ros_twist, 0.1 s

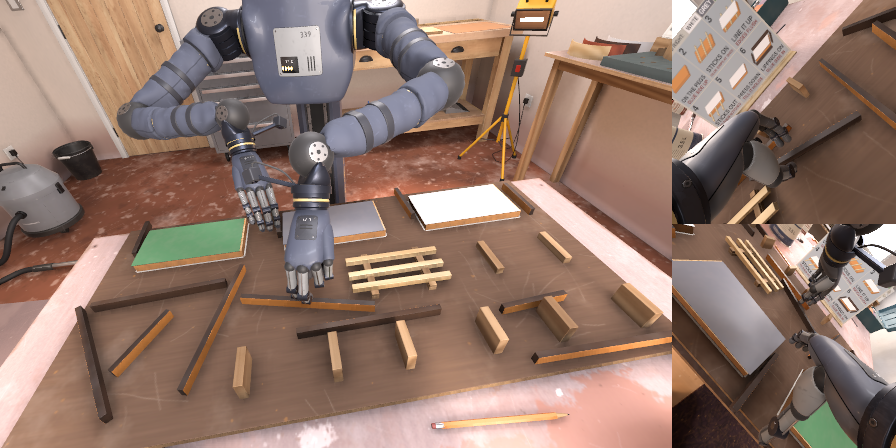R 468 -47 63, 3 -4 -100, 85 52 1, 96, tips 14 -27 114, 21 121 114, 4 122 116, -12 122 111, -28 117 92. L 687 91 66, -2 0 -100, -100 0 2, 31, tips 14 -23 124, 24 -70 125, 7 -70 126, -10 -40 66, -22 -39 59. Base. Camera 1029 207 482, -77 -12 -63, -11 99 -6

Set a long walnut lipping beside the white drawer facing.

right_twist: {linear: {x: 0.000, y: 0.000, z: 0.000}, angular: {x: 0.00, y: 0.00, z: 0.00}}
right_gripper: {position: 0.096}
right_thumb: {thumb_x: 0.000, thumb_y: 0.000, thumb_z: 0.000}
right_index: {index_x: 0.000, index_y: 0.000, index_z: 0.000}
right_middle: {middle_x: 0.000, middle_y: 0.000, middle_z: 0.000}
right_ring: {ring_x: 0.000, ring_y: 0.000, ring_z: 0.000}
right_little: {little_x: 0.000, little_y: 0.000, little_z: 0.000}
left_twist: {linear: {x: 0.007, y: -0.001, z: -0.019}, angular: {x: 0.00, y: 0.00, z: 0.00}}
left_gripper: {position: 0.031}
left_thumb: {thumb_x: 0.000, thumb_y: 0.000, thumb_z: 0.000}
left_index: {index_x: 0.000, index_y: 0.000, index_z: 0.000}
left_middle: {middle_x: 0.000, middle_y: 0.000, middle_z: 0.000}
left_ring: {ring_x: 0.000, ring_y: 0.000, ring_z: 0.000}
left_little: {little_x: 0.000, little_y: 0.000, little_z: 0.000}
cmd_vel: {linear: {x: 0.000, y: 0.000}, angular: {z: 0.00}}
